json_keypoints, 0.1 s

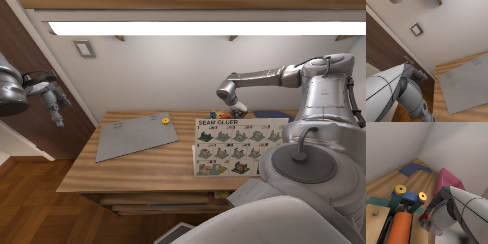R 459 -611 116, 0 0 -100, -56 -83 0, 3, tips 16 37 134, 17 65 135, 7 48 68, -11 46 60. L 635 150 361, 0 0 -100, -100 0 0, 104, tips 9 10 133, 25 -112 135, 6 -113 135, -11 -113 131. Base. Head -30 44. Camera 126 -43 653, 62 -36 -70, -50 -86 0
{"right": {"points": [459.2, -611.0, 235.6, 465.8, -600.8, 115.7, 452.6, -620.3, 115.6], "thumb": [16.3, 36.8, 133.6], "index": [16.9, 64.5, 135.0], "middle": [6.8, 48.4, 67.7], "ring": [-10.8, 46.4, 60.1]}, "left": {"points": [634.9, 150.0, 481.2, 572.7, 150.0, 361.4, 696.4, 150.1, 361.0], "thumb": [8.8, 10.0, 133.1], "index": [24.9, -112.4, 134.9], "middle": [6.5, -112.6, 135.3], "ring": [-11.3, -113.2, 131.3]}, "base": [0.0, 0.0, 0.000], "head": [-0.526, 0.773]}

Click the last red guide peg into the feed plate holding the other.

{"right": {"points": [457.6, -610.5, 233.2, 463.3, -601.7, 113.3, 452.0, -618.3, 113.2], "thumb": [16.3, 56.8, 126.6], "index": [19.9, 45.5, 128.0], "middle": [6.7, 48.2, 67.5], "ring": [-10.7, 45.5, 60.7]}, "left": {"points": [634.8, 150.2, 481.3, 572.6, 150.1, 361.5, 696.2, 150.2, 361.1]}, "base": [-0.1, 0.0, 0.000]}
